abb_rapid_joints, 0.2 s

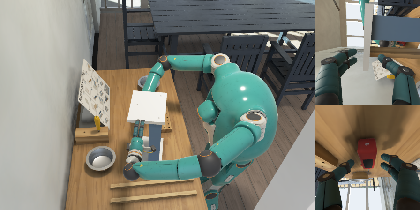R joints 81 44 -91 87 -112 98 -113, 473 -277 54, -2 -58 -81, 100 -4 0, 62, tips 0 -40 145, 12 39 147, -12 39 146. L joints 98 63 -107 69 25 84 66, 508 135 368, -22 -98 0, 0 0 -100, 49, tips 0 33 145, 12 -33 147, -12 -32 147. Torso joints 479. Base. Camera 566 958 1283, -11 -72 -68, -99 12 4
T_ROB_R: MoveAbsJ [81.5,43.8,-90.9,86.7,-112.1,98.1,-113.5], vmax, fine, tool0;
T_ROB_R: g_MoveTo 62.2;
T_ROB_R: Set_thumb [0.0,-39.9,145.1];
T_ROB_R: Set_index [11.5,39.5,146.9];
T_ROB_R: Set_middle [-11.5,39.2,146.2];
T_ROB_L: MoveAbsJ [97.6,62.7,-106.9,68.8,25.0,83.7,66.5], vmax, fine, tool0;
T_ROB_L: g_MoveTo 48.9;
T_ROB_L: Set_thumb [0.0,33.4,145.4];
T_ROB_L: Set_index [11.5,-32.9,146.9];
T_ROB_L: Set_middle [-11.5,-32.4,146.7];
Set_torso [478.6];
Set_base [0.0,0.0,0.0];

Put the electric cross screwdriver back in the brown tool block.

T_ROB_R: MoveAbsJ [79.9,44.0,-91.8,85.3,-113.4,96.2,-114.5], vmax, fine, tool0;
T_ROB_R: Set_thumb [0.0,-40.7,144.8];
T_ROB_R: Set_index [11.5,39.6,146.9];
T_ROB_R: Set_middle [-11.5,40.0,146.7];
T_ROB_L: g_MoveTo 48.7;
T_ROB_L: Set_thumb [0.0,33.2,145.2];
T_ROB_L: Set_index [11.5,-32.7,147.0];
T_ROB_L: Set_middle [-11.5,-32.8,146.8];
